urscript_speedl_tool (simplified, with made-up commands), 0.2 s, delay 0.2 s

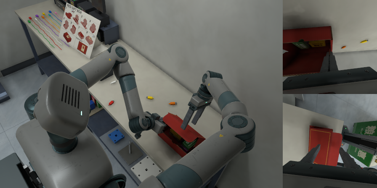R 242 952 699, -29 92 -25, -70 -38 -60, 83. L 146 1034 784, 59 59 54, -70 4 72, 2. Base. Camera 1988, 1 73 69, 100 -1 0

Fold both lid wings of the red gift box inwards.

right: speedl(in_tool([-0.009, 0.000, 0.016, -0.04, 0.01, 0.01]), a=5)
right: rq_move(90)
left: speedl(in_tool([-0.002, 0.002, -0.002, -0.02, -0.02, -0.01]), a=5)
left: rq_move(255)
set_base([0.000, 0.000, 0.00])
